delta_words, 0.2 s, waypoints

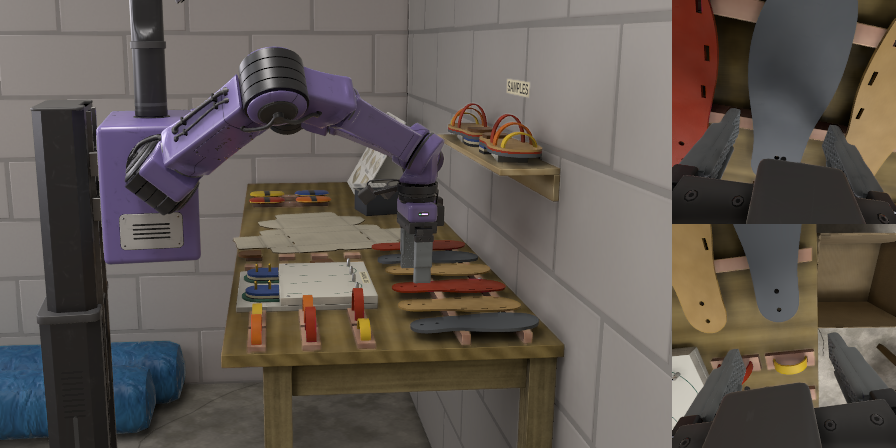R 138 391 1414, -1 100 0, 15 0 -99, 87. L 199 469 1895, 0 100 0, 8 0 -100, 87. Base. Camera 520, 0 21 98, 100 0 0

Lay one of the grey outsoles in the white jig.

R right 53 down 39 away 6 ccw 2 L up 1 tipaway 0 B500500500
